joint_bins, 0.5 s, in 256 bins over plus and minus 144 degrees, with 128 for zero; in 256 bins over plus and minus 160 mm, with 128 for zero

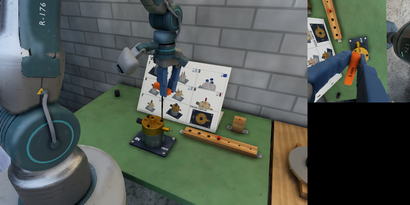R joints 14 12 123 0 45 -75, 437 -102 260, 0 0 -100, -87 49 0, 19. Torso joints 253. Base. Camera -146 -342 601, 77 37 -52, 43 -90 -2

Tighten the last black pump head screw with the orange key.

128 128 128 128 128 127 0 128 128 128 128
